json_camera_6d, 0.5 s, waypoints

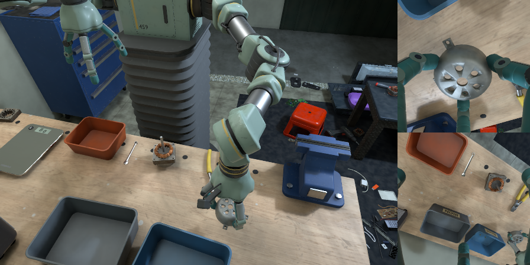R -270 -184 651, 3 71 70, 96 18 -22, 142, tips 0 -82 147, 71 41 147, -71 41 147. L 76 186 609, 3 76 65, -96 -15 22, 63, tips 0 38 146, 34 -21 146, -35 -21 146. Camera 655, -3 -72 -70
{"right": {"position": [-0.270, -0.184, 0.651], "rotation": [0.279, -0.676, 0.682, 0.960, 0.178, -0.216], "gripper": 0.142, "thumb": [0.000, -0.082, 0.147], "index": [0.071, 0.041, 0.147], "middle": [-0.071, 0.041, 0.147]}, "left": {"position": [0.076, 0.186, 0.609], "rotation": [-0.266, 0.636, -0.724, -0.964, -0.154, 0.218], "gripper": 0.063, "thumb": [0.000, 0.038, 0.146], "index": [0.034, -0.021, 0.146], "middle": [-0.035, -0.021, 0.146]}}

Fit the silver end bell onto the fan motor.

{"right": {"position": [-0.270, -0.184, 0.651], "rotation": [0.278, -0.675, 0.683, 0.960, 0.177, -0.217], "gripper": 0.142, "thumb": [0.000, -0.082, 0.147], "index": [0.071, 0.041, 0.147], "middle": [-0.071, 0.041, 0.147]}, "left": {"position": [0.015, 0.097, 0.626], "rotation": [-0.395, 0.613, -0.685, -0.919, -0.247, 0.308], "gripper": 0.049, "thumb": [0.000, 0.002, 0.129], "index": [-0.010, 0.006, 0.118], "middle": [0.010, 0.006, 0.118]}}
